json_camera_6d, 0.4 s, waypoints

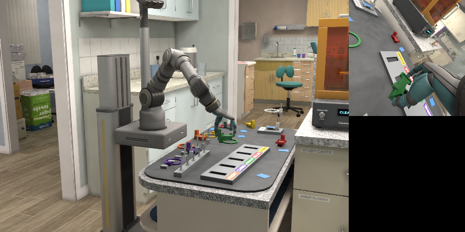R 209 73 1575, 1 98 20, 100 1 -7, 39, tips 13 4 105, 13 73 105, 5 37 53. Base. Camera 481, -1 -98 -19
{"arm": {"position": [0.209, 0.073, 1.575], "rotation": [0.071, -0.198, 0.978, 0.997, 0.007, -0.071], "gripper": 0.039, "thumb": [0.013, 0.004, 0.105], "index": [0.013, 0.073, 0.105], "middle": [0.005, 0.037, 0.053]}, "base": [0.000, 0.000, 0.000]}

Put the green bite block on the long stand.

{"arm": {"position": [0.232, 0.114, 1.510], "rotation": [0.383, -0.188, 0.905, 0.924, 0.060, -0.378], "gripper": 0.023, "thumb": [0.013, 0.017, 0.105], "index": [0.014, 0.059, 0.104], "middle": [0.005, 0.037, 0.054]}, "base": [0.000, 0.000, 0.000]}
